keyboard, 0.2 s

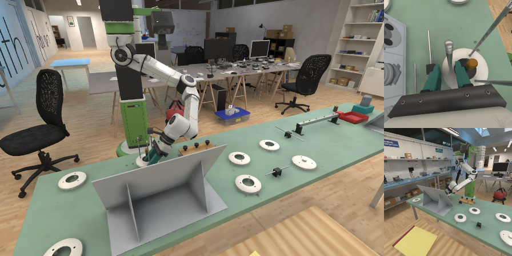R -196 551 736, -61 76 -23, -43 -7 90, 35. Base. Camera 616, 0 45 89, 100 0 0

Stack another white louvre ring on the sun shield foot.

> r22
